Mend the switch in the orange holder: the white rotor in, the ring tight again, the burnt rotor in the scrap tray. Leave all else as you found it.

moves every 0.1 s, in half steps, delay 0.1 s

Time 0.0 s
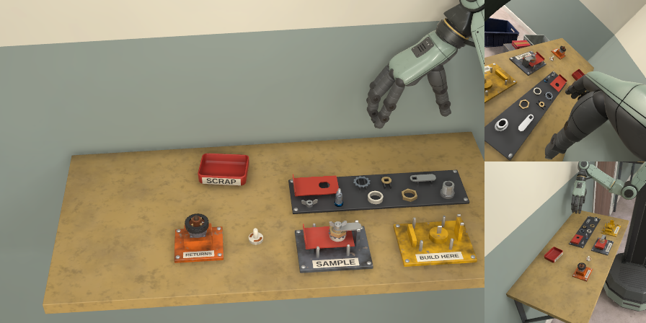C540 R572743575500600500402500482115t519487648i527625649m505626650r484626645e613718507

hold
R500506500
R500518500e500518500
R500530500e500534500
R499530498e500536500
R500518500e500522500
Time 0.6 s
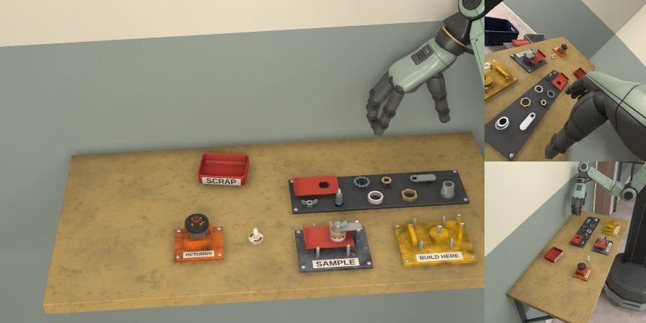C540 R572748575500600500402500482115t519487648i527625649m505626650r484626645e613722507

hold
hold
hold
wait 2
Rr500499500
Ri501500500m501500500r500479501
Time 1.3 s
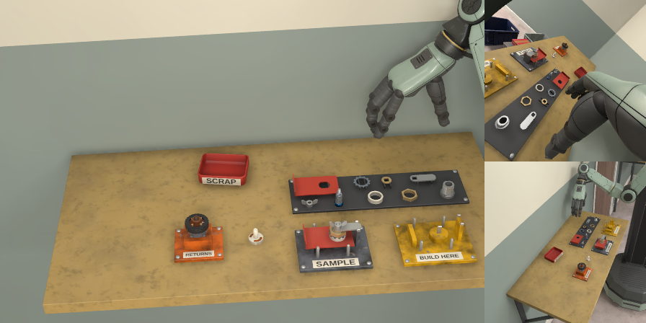C540 R572749575500600500402500482115t519487648i527625649m505626650r484626645e613725507

Ri503500500m502500500r500444487
Rm503500500r502426452
Rr503448440
Rr503479453
Rr501497480
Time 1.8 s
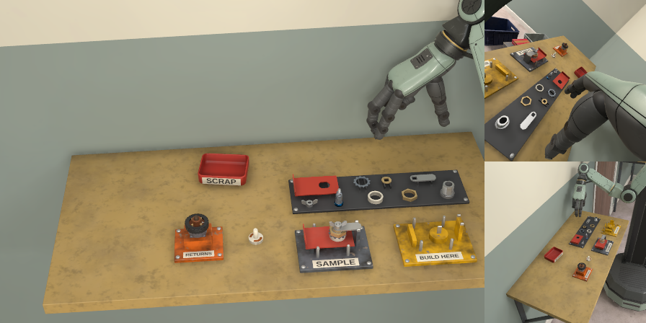C540 R573749575500600500402500482115t519487647i530625649m508626650r486549594e613725507

Rr500499492
R499500498t500501500i500496501m500499500r500500495
R488500494500502500500t500505501i500493501m500495500
R475500489500506500500t500508501i500490501m500492500
R451500477500512500500t500510501i501490500m500490500
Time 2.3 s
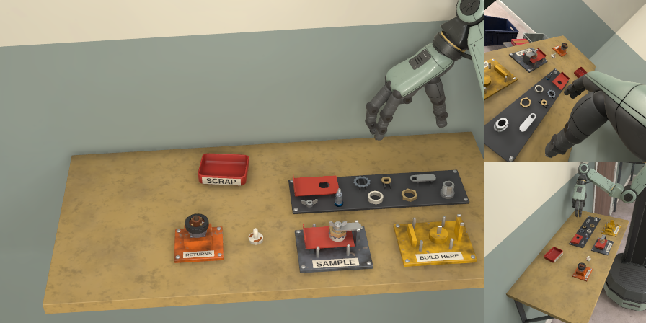C540 R570749574500600500401500484109t520492648i530617650m508621650r487548580e612725506

R428498466500520500500t500510500i501490499m500489500
R413496459500526500500t500510500i500490500m500489500
R405496455500532500500t500511500i500490500m500489500
R403498455501538502500t500511500i500490500m500489500
R403498455501540502500t500512500i500496500m500489500
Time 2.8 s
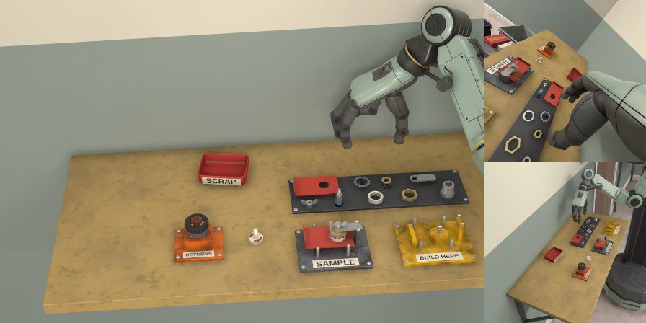C540 R547749563501600500401501511075t520508649i531601650m508604650r487548580e606730494

R403496455501542502500t500504500i500496500m500495500
R403496455501546502500t500503500i500496500m500495500
R403496455501548502500i500499500m500499500
R401498453501548502500t500512499i500495500m500494499r500501498
R403496455501548502500t500501500i500499500m500499500r500501500
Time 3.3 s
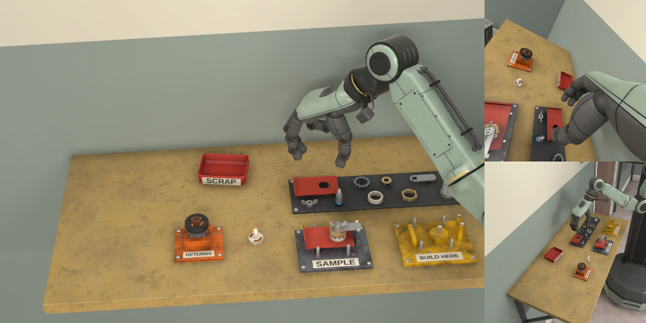C540 R523748551501600500412501548063t520514649i531597650m508597650r487548580e601732485

R401496456501548502500t500504500i500497500m500497500
R401496456501546502500t500496500i500501500m500502500r500500501
R401498453501546502500t500498500m500501500
R403498455501544502500
R403496455501540502500
